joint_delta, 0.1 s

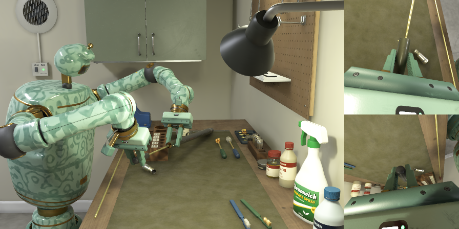R joints 112 66 -82 87 -95 111 -95, 525 -331 1046, 4 52 -85, -100 8 0, 19. L joints 131 19 -121 85 -42 54 109, 550 -23 1013, -4 -63 -78, -100 7 -1, 28. Torso joints 235. Base. Camera 892 -1305 1397, -25 95 -20, 97 26 -1

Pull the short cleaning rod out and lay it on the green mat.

R509512494480491526462481 L502503500501500503499472
